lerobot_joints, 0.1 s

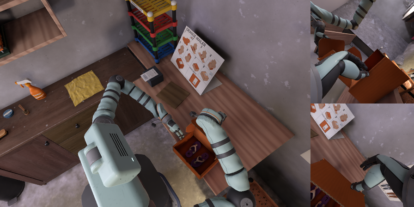R joints 89 36 -50 99 101 -122 107, 517 -19 1129, -3 -1 -100, 99 13 -3, 52, tips 13 8 105, 18 72 106, 4 72 105. L joints 65 71 -92 115 20 24 30, 394 92 918, 12 -60 -79, -15 77 -62, 4, tips 13 -31 105, 18 -47 105, 4 -48 106. Torso joints 266. Base. Camera 157 -247 1941, 20 51 -84, 84 -53 -12
{"right_j1.pos": 89.2, "right_j2.pos": 35.9, "right_j3.pos": -50.3, "right_j4.pos": 99.1, "right_j5.pos": 100.7, "right_j6.pos": -122.0, "right_j7.pos": 106.9, "right_grip.pos": 64, "right_thumb_x.pos": 12.5, "right_thumb_y.pos": 7.5, "right_thumb_z.pos": 104.8, "right_index_x.pos": 17.8, "right_index_y.pos": 71.6, "right_index_z.pos": 105.9, "right_middle_x.pos": 3.5, "right_middle_y.pos": 71.9, "right_middle_z.pos": 105.5, "left_j1.pos": 64.6, "left_j2.pos": 70.8, "left_j3.pos": -91.6, "left_j4.pos": 114.7, "left_j5.pos": 20.2, "left_j6.pos": 24.5, "left_j7.pos": 30.4, "left_grip.pos": 5, "left_thumb_x.pos": 12.8, "left_thumb_y.pos": -31.1, "left_thumb_z.pos": 105.0, "left_index_x.pos": 18.0, "left_index_y.pos": -47.4, "left_index_z.pos": 105.3, "left_middle_x.pos": 3.7, "left_middle_y.pos": -47.6, "left_middle_z.pos": 105.7, "t1.pos": 266.2, "forward.pos": 0.0, "left.pos": 0.0, "turn_left.pos": 0.0}

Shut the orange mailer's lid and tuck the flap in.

{"right_j1.pos": 88.4, "right_j2.pos": 35.9, "right_j3.pos": -50.7, "right_j4.pos": 99.9, "right_j5.pos": 99.9, "right_j6.pos": -121.7, "right_j7.pos": 107.5, "right_grip.pos": 64, "right_thumb_x.pos": 12.6, "right_thumb_y.pos": 7.3, "right_thumb_z.pos": 104.8, "right_index_x.pos": 17.8, "right_index_y.pos": 71.8, "right_index_z.pos": 105.9, "right_middle_x.pos": 3.6, "right_middle_y.pos": 72.1, "right_middle_z.pos": 105.5, "left_j1.pos": 64.2, "left_j2.pos": 70.4, "left_j3.pos": -91.6, "left_j4.pos": 114.3, "left_j5.pos": 20.1, "left_j6.pos": 24.5, "left_j7.pos": 30.1, "left_grip.pos": 5, "left_thumb_x.pos": 12.8, "left_thumb_y.pos": -31.2, "left_thumb_z.pos": 105.0, "left_index_x.pos": 18.1, "left_index_y.pos": -47.5, "left_index_z.pos": 105.3, "left_middle_x.pos": 3.7, "left_middle_y.pos": -47.4, "left_middle_z.pos": 105.6, "t1.pos": 266.1, "forward.pos": 0.1, "left.pos": -0.1, "turn_left.pos": 0.0}
